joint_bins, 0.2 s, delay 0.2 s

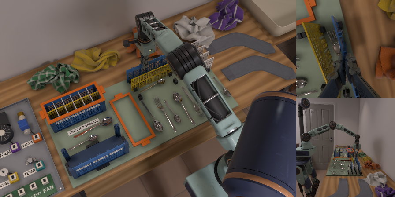R joints -11 60 -21 61 21 62 81, 676 11 946, 0 1 -100, 100 -1 0, 2. Torso joints 431. Base. Camera -107 456 2134, 44 -27 -86, -49 -87 2

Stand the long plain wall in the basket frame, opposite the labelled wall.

128 124 127 128 127 132 128 0 128 128 128 128
